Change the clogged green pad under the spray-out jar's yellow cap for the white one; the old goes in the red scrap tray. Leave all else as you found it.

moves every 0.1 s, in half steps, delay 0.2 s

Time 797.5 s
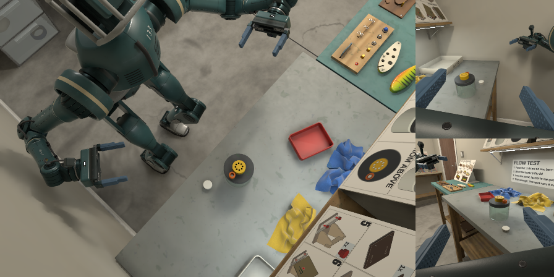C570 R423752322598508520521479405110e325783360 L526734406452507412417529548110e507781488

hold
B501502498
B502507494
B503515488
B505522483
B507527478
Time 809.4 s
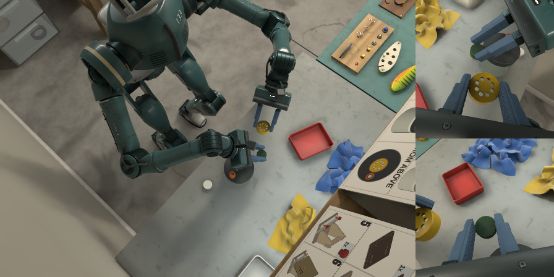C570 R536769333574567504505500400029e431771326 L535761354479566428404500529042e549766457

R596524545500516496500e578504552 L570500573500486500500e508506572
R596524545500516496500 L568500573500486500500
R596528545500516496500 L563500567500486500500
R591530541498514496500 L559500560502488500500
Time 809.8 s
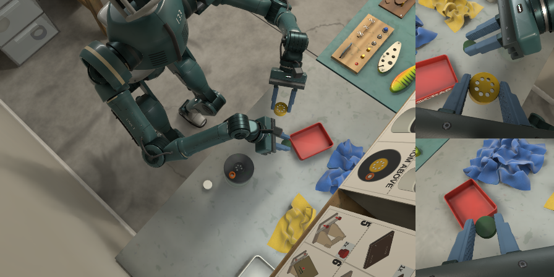C570 R557774343575565495494500400029e448770337 L550761370486566426402500518042e551767473

R581538536500512496500 L544500545502490500500
R566546527500510496500 L530502530500494500500
R541546513500506498500e524490524 L513500515
R518540503e506494506 L504500504
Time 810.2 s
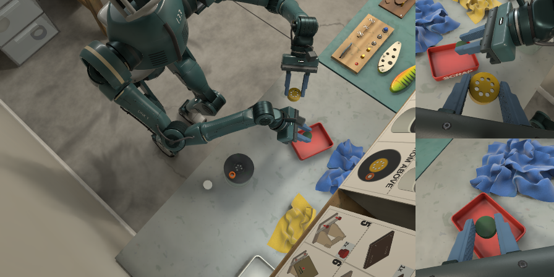C570 R575782351576564488484500401029e461768350 L560761381492566426401500511042e551766483

R504522496
R500508498500500500500
L500500500500498500500
hold
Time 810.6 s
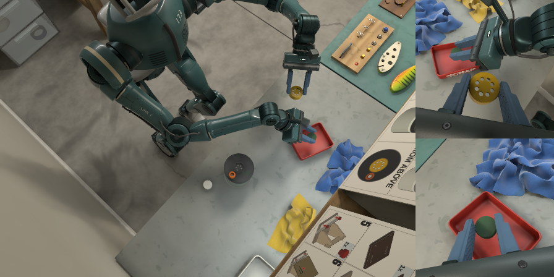C570 R577788352576564487484500401030e462767351 L561761381492566425401500511042e551766484

hold
R500514498
R502526496
R502530496
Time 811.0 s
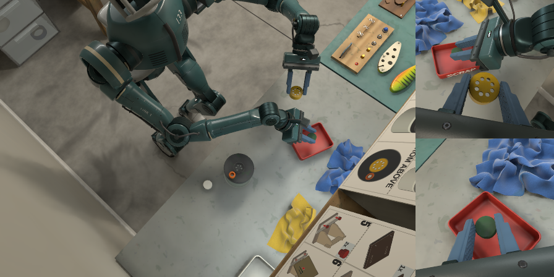C570 R577789352576564487483500401030e462768351 L561761381493566425401500510042e551766484

R502528496
R502524498
R500520500500500500517
R500512500
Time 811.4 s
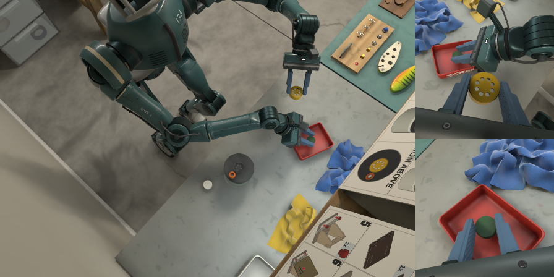C570 R578795351576564487483500401030e461770352 L561761381493566425401500510042e551766484

hold
hold
hold
hold
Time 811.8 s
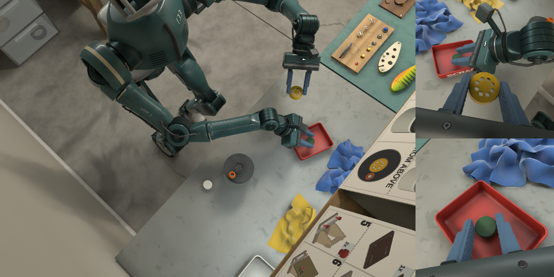C570 R578796351576564487483500401041e461770352 L561761381493566425401500510042e551766484

hold
hold
R496480498
R494460496
R488438495
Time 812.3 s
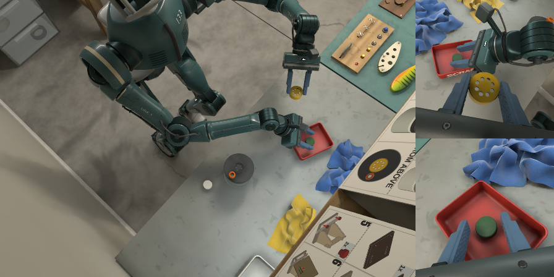C570 R577795351576564487483500401047e461770351 L561761381492566425401500510042e551766484

R479428494
R457430483
R434444473500500502500
R417454466
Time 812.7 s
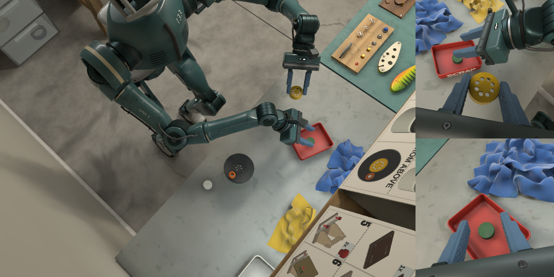C570 R572780349576564487483500401047e459766345 L561761381492566425401500510042e551766484

R411462465502500502500
R407468465502500504500
R405470463
R405476463
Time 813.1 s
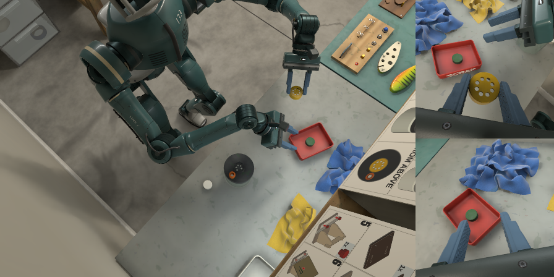C570 R553771341575565487483500401047e445768333 L561761381492566425401500510042e551766484

R403482462500500504500
R401488460
R401492460502500504500e414508473
R401498462
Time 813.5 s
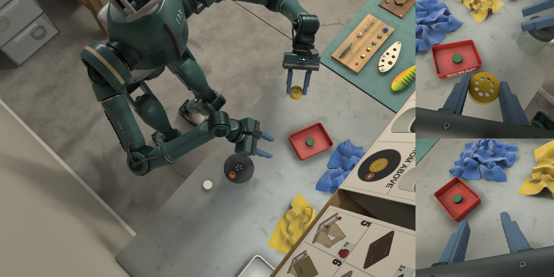C570 R532766333574566487483499401047e428768324 L561761381492566425401500510042e551766484

R401502462
R401504460500500504500
R401504460
R401506462
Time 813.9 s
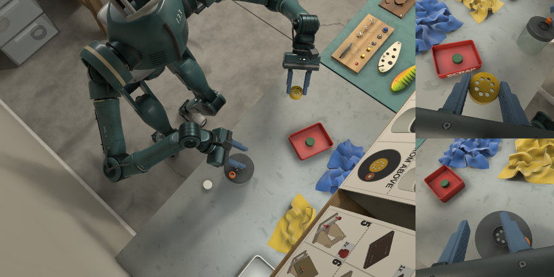C570 R510766324573567487483500401047e407769320 L561761381492566425401500510042e551766484

R403514462502500502505
R413536465
R425558470500500504500
R450576480
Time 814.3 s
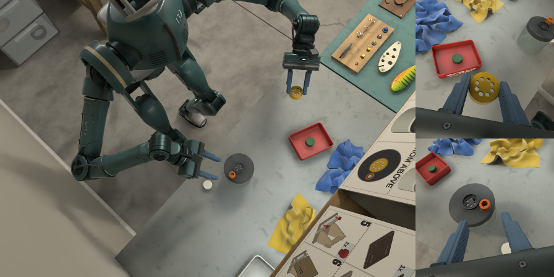C570 R489770316572568488483500401052e382765322 L561761381492566425401500510042e551766484

R475582490
R490570497
R494546498
R498524498
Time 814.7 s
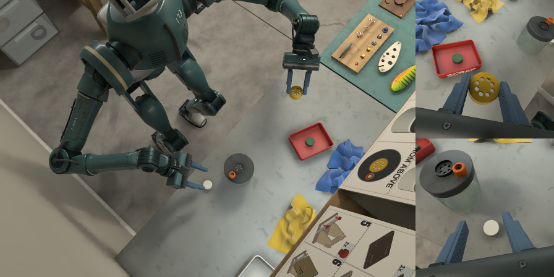C570 R482786313572569488483500401052e370764326 L561761381492566425401500510042e551766484

hold
R500500500
hold
hold
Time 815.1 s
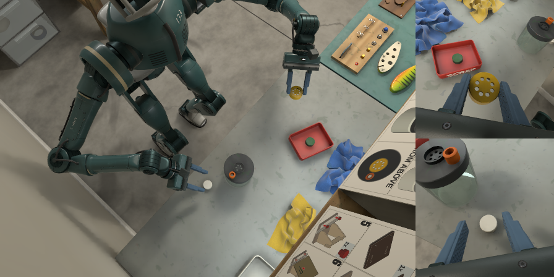C570 R482789313571569488483500401052e369765327 L561761381493566425401500510042e551766484

hold
R512512497
R522526494500500500503
R520532494
R512530497500500500495
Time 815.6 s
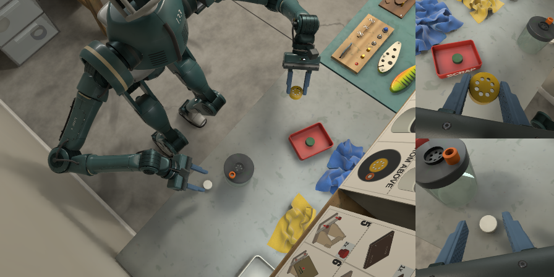C570 R483791313571569488483500401052e371767327 L561761381493566425401500510042e551766484

R504528500
R502524500
R500514500
hold
